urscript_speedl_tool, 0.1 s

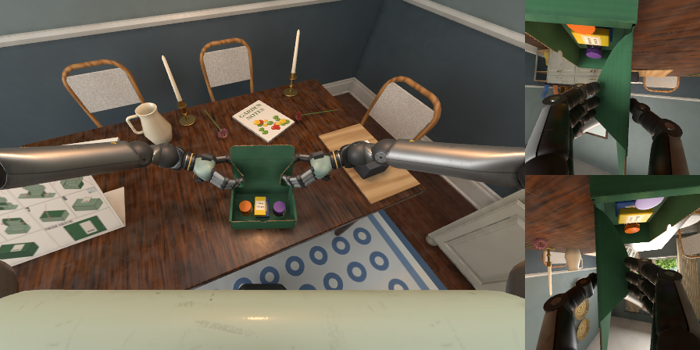R 89 565 405, -91 42 -1, 1 0 -100, 37, tips 0 -28 145, 23 26 147, 0 27 147, -23 30 147. L -86 567 399, 91 42 -1, 0 0 100, 38, tips 0 29 145, 23 -26 147, 0 -26 147, -23 -33 147. Base. Head 0 55. Camera 1498, 0 82 57, 100 0 0

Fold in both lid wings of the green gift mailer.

speedl(in_tool([-0.025, -0.012, 0.036, 0.00, 0.00, 0.00]), a=5) # right
rq_move(196) # right
set_thumb([0.000, 0.018, 0.000]) # right
set_index([0.000, -0.020, 0.000]) # right
set_middle([0.000, -0.020, 0.000]) # right
set_ring([0.000, 0.000, 0.000]) # right
speedl(in_tool([-0.020, 0.015, 0.042, 0.00, 0.00, 0.00]), a=5) # left
rq_move(184) # left
set_thumb([0.000, -0.019, 0.001]) # left
set_index([0.000, -0.010, 0.000]) # left
set_middle([0.000, -0.026, 0.000]) # left
set_ring([0.000, 0.013, 0.006]) # left
set_base([0.000, 0.000, 0.00])
set_head([0.00, 0.00])
